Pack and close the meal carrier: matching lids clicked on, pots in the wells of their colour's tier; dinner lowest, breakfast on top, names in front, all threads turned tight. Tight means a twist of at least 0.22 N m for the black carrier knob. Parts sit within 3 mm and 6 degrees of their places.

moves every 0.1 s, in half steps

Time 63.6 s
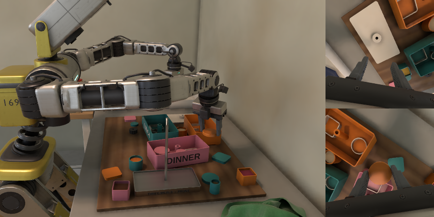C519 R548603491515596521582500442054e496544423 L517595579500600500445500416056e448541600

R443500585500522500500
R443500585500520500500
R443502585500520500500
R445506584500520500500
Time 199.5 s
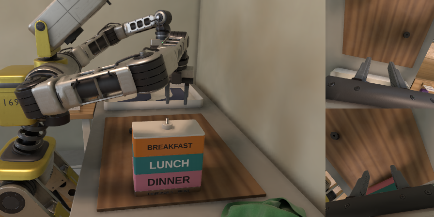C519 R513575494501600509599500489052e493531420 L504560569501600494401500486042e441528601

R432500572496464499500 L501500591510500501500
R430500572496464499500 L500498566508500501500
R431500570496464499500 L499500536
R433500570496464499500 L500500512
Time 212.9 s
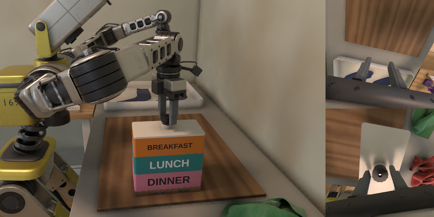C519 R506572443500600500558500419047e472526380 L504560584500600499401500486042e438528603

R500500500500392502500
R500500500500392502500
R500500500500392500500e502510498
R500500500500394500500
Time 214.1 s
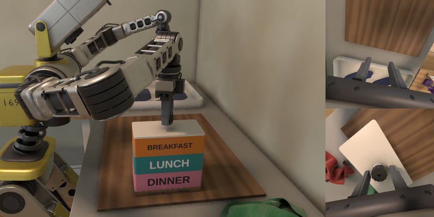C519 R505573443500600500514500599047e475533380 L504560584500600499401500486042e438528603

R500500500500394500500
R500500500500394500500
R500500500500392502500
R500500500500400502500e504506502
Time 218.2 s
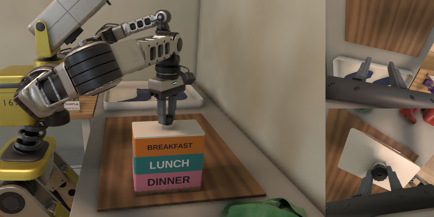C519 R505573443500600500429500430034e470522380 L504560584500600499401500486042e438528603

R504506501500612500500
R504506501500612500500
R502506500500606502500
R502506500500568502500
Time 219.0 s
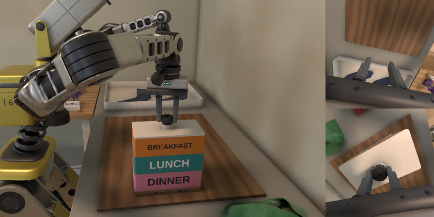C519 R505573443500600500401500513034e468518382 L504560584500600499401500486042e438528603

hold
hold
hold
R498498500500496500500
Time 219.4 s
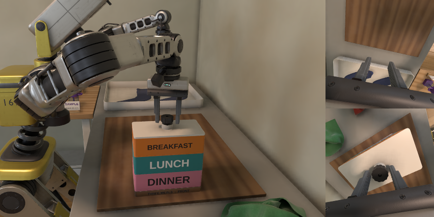C519 R506574444500600500401500514047e469518382 L504560584500600499401500486042e438528603

R500496498500484500500
R500496498500466500500e498498500
R500496500500436500500
R500498502500408500500
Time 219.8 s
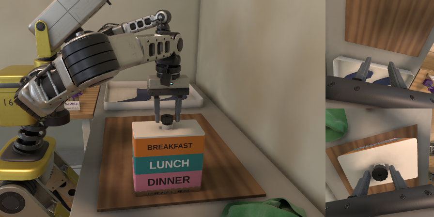C519 R505573443500600500402500478047e468518381 L504560584500600499401500486042e438528603

R500500500500396500500
R500502498500392500500
R500500500500392500500e504510499
R500500500500392500500
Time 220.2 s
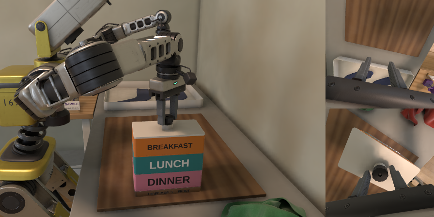C519 R506573443500600500447500415047e470522381 L504560584500600499401500486042e438528603

R500500500500392500500
R500500500500392500500
R500500500500394500500
R500500500500394500500e504508501
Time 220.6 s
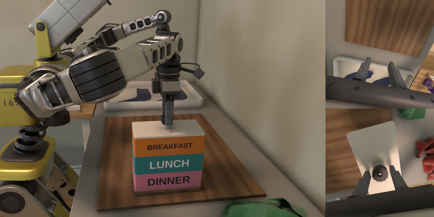C519 R505573443500600500513500401047e471525380 L504560584500600499401500486042e438528603

R500500500500392500500
R500500500500392500500
R500502500500392500500
R500500500500392500500e504508501
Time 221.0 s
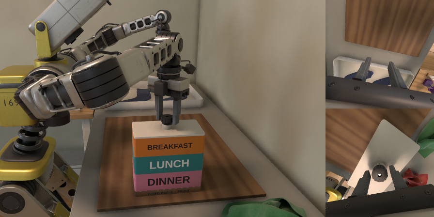C519 R506573443500600500586500448047e472528380 L504560584500600499401500486042e438528603

R500500500500392500500
R500500500500392500500
R500500500500392500500
R500500500500392500500e504508501
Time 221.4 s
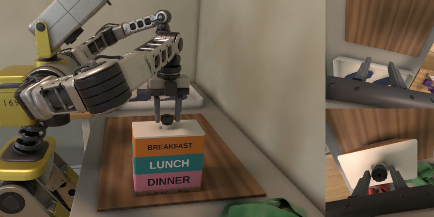C519 R506573443500600500599500515047e473530380 L504560584500600499401500486042e438528603

R500500500500394500500
R500500500500394500500
R500502500500392500500
R500500500500392500500e504506502
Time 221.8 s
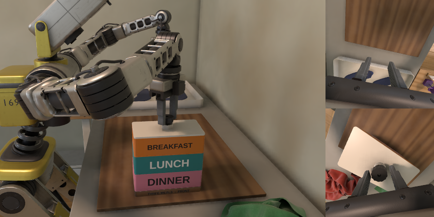C519 R505573443500600500550500586047e474533380 L504560584500600500401500486042e438528603

R500500500500392500500
R500500500500392500500
R500500500500392500500
R500500500500392500500e504506502
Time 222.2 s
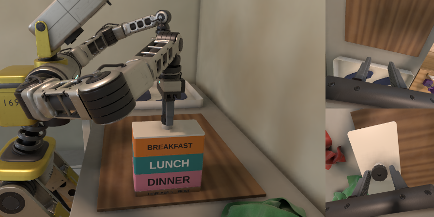C519 R506573443500600500483500599047e475535380 L504560584500600499401500486042e438528603

R500500500500392500500
R500500500500400500500
R500500500500438500500
R500500500498476500500
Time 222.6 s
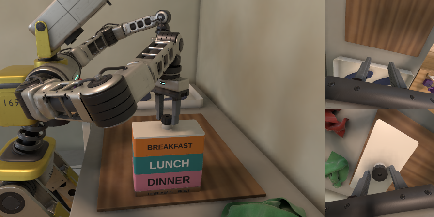C519 R505573443500600500425500567047e476537380 L504560584500600499401500486042e438528603

hold
R500500500500500500460
R500500500500502500460
R500500500500500500460
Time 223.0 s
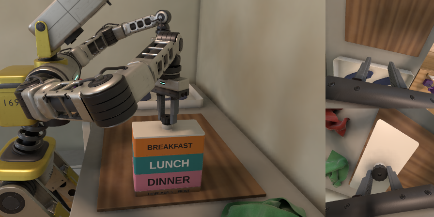C519 R505573443500600500425500566034e476536380 L504560584500600499401500486042e438528603

R500500500500500500490
R500500500500500500490
R500504500500500500490
R500506500
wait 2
R500506500500546500500e496494498
R500506500500590500500
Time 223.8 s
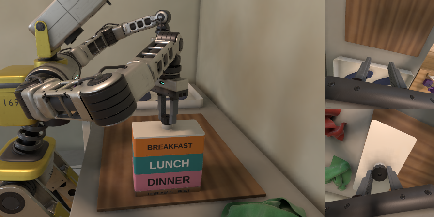C519 R505573443500600500441500581034e476536380 L504560584500600499401500486042e438528603

R500506500500610500500
R500506500500612500500e494490497
R500506500500612500500
R500506502500612500500
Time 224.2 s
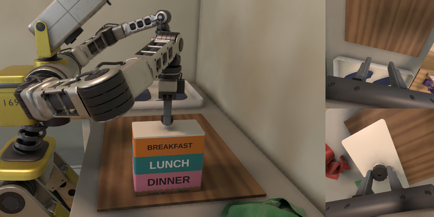C519 R506573443500600500518500598034e475534380 L504560584500600499401500486042e438528603

R500506502500612500500
R500506502500612500500e496490499
R500506502500612500500
R500506502500612500500e496486501
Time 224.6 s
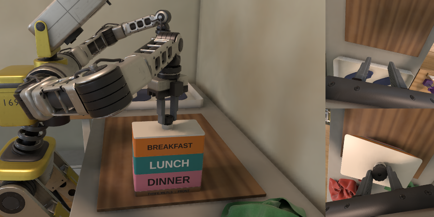C519 R505573443500600500584500555034e474532380 L504560584500600500401500486042e438528603

R502506502500612500500
R502506502500612500500
R502506502500612500500e496488501
R501506504500612500500
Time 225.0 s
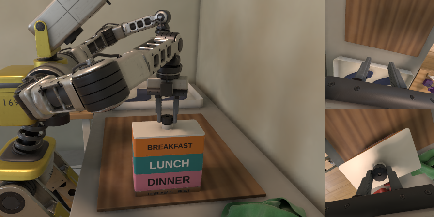C519 R505573443500600500599500487034e473529380 L504560584500600500401500486042e438528603

R501506504500612500500
R502506502500612500500
R504506502500612500500e496486503
R504506502500612500500
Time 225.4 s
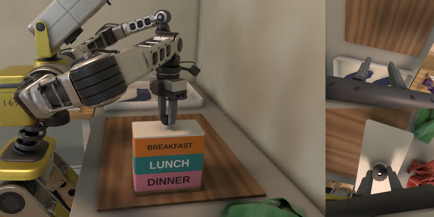C519 R505573443500600500550500414034e472527380 L504560584500600500401500486042e438528603

R504506502500612500500
R504506502500612500500e496484503
R504506502500612500500
R504506502500612500500
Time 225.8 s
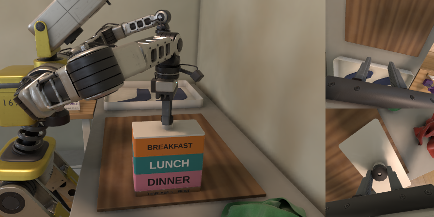C519 R505573443500600500472500404034e471524380 L504560584500600500401500486042e438528603

R504506501500612500500
R504506501500612500500e494486501
R504506501500612500500
R504506501500612500500
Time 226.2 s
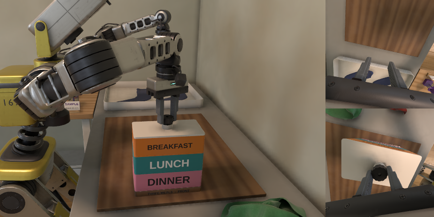C519 R505573443500600500411500454034e470521381 L504560584500600499401500486042e438528603

R502506500500612500500e493484505
R502506500500606500500
R502506500500568500500
R502506500500526500500
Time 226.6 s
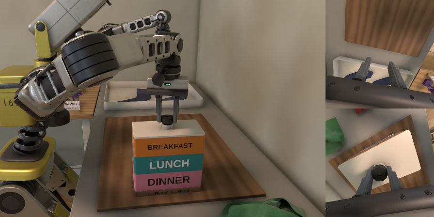C519 R505573443500600500401500512034e468518381 L504560584500600499401500486042e438528603

hold
hold
R502506500500502500513
hold
hold
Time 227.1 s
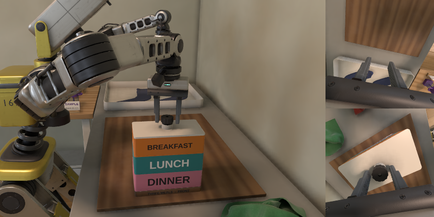C519 R506574443500600500401500513047e468518382 L504560584500600499401500486042e438528603

hold
R498498500500492500500
R500496500500476500500
R500496500500450500500
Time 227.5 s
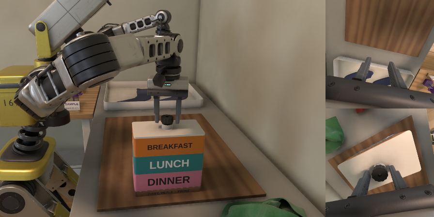C519 R505573443500600500400500505047e469519381 L504560584500600499401500486042e438528603

R500498500500420500500
R500500500500398500500e504510497
R500500498500392500500
R500500500500390500500
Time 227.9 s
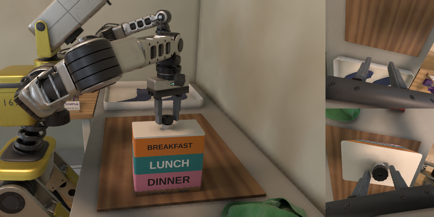C519 R506573443500600500419500441047e470521381 L504560584500600499401500486042e438528603

R500500500500390500500
R500500500500390500500
R500500500500390500500e504510499
R500500500500392500500
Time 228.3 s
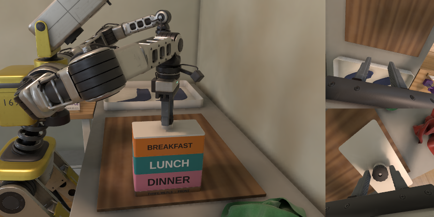C519 R506573443500600500487500401047e471524380 L504560584500600499401500486042e438528603

R500500500500392500500
R500500500500390500500
R500500500500390500500e504510499
R500500500500390500500
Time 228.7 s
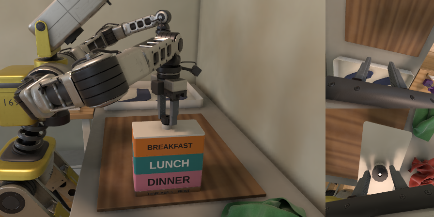C519 R505573443500600500562500422047e472527380 L504560584500600499401500486042e438528603

R500500500500390500500
R500502500500390502500e504510501
R500500500500392500500
R500500500500392500500
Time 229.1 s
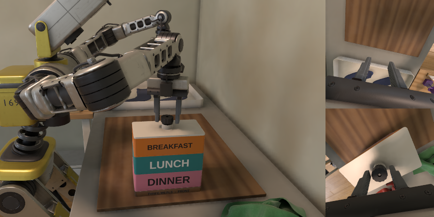C519 R505573443500600500598500481047e473529380 L504560584500600499401500486042e438528603

R500500500500390500500
R502500500500390500500e504508501
R500500500500390500500
R500500500500390500500
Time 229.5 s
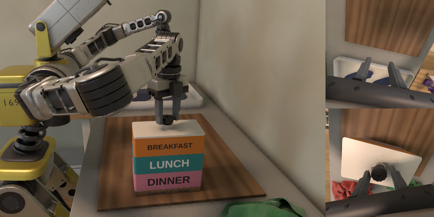C519 R506573443500600500575500566047e474532380 L504560584500600499401500486042e438528603

R500502500500390502500e504508501
R500500500500392500500
R500500500500392500500
R500500500500414500500
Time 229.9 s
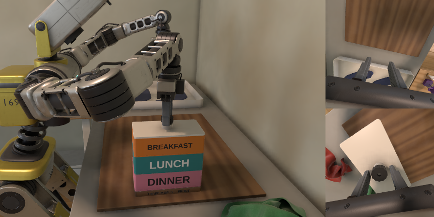C519 R505573443500600500515500599047e475534380 L504560584500600499401500486042e438528603

R500500500500456500500
hold
hold
R500500500500502500460
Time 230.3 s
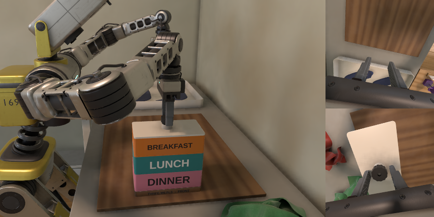C519 R505573443500600500486500599047e475535380 L504560584500600499401500486042e438528603

R500500500500502500460
R500500502500500500465
hold
R500502500
R500504500
R500506500
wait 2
R500506502500546500500
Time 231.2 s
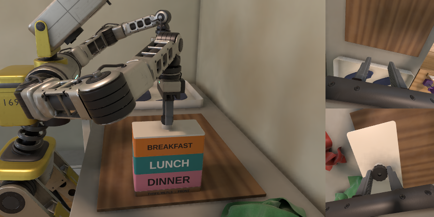C519 R506573443500600500486500599035e475535380 L504560584500600499401500486042e438528603

R500506502500592500500e496490499
R500506502500610500500
R500506502500612500500
R500506502500612500500e496490499
